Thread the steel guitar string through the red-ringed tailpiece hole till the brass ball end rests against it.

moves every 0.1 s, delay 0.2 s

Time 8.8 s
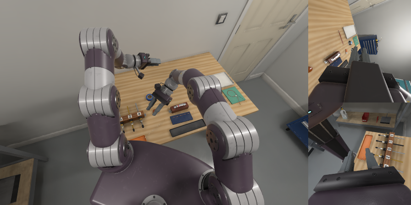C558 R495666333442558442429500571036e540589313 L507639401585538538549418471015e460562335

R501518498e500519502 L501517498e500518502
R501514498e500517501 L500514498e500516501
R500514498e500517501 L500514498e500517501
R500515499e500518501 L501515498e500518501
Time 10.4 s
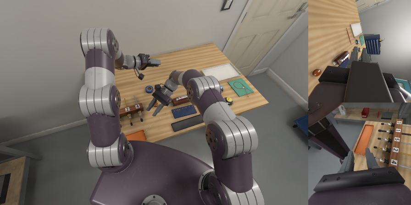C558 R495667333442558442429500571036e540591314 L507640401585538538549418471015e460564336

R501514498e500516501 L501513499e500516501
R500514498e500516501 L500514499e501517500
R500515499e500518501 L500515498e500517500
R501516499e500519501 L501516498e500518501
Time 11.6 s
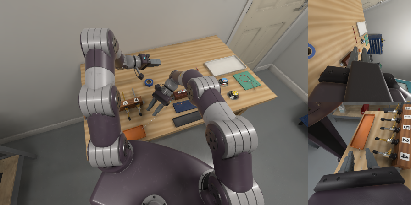C558 R495667333442558442429500571036e540591314 L507640401585538538549418471015e460564336

R500514498e500516501 L501513499e500516501
R501511499e500515500 L501512499e500515500
R501508499e501512499 L501508499e501513497
Le500508497
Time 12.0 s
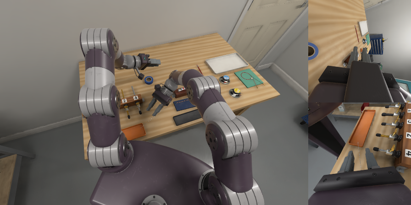C558 R495667333442558442429500571036e540591314 L507640401585538538549418471015e460564335

L501499498
hold
hold
hold
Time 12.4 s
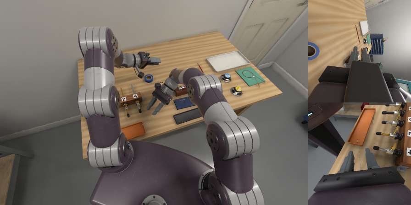C558 R495665333442558442429500571036e540589313 L507638401585538538549418471015e460563334

R499503495500500500496
R496507491500500500487
R492511486
R490514483500500501492
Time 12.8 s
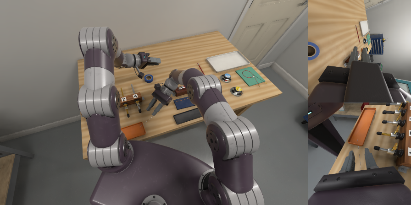C558 R494666331442558442429500571023e539589313 L507638401585538538549418471015e460563334

R490516482
R491516485500501500500
R494513489
R497509493
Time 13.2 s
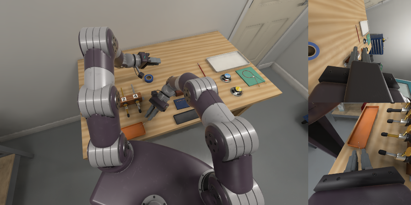C558 R489674324442557442430500571015e536591312 L507638401585538538549418471015e460563334

R499507496
R500506498
R500504498
R500503498
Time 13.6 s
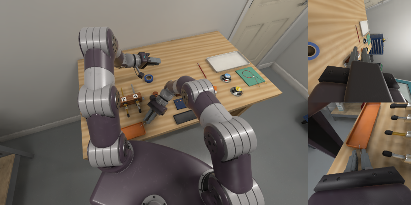C558 R489677323442557442430500571015e535593312 L507638401585538538549418471015e460563334

hold
hold
hold
R500502498500500500485
hold
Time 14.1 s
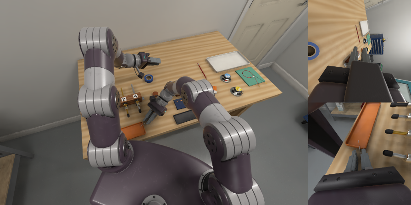C558 R488677323441557442430500571015e535594312 L507638401585538538549418471015e460563335

R500502498
hold
hold
hold
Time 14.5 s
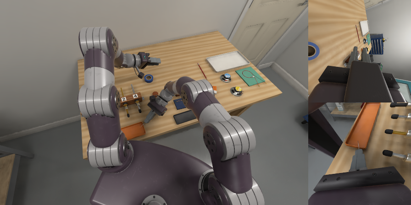C558 R488677323441557442430500571000e535594312 L507638401585538538549418471015e460563335

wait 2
R500500498
R500496498
R500490498
R501484498
R501483499
R501486499
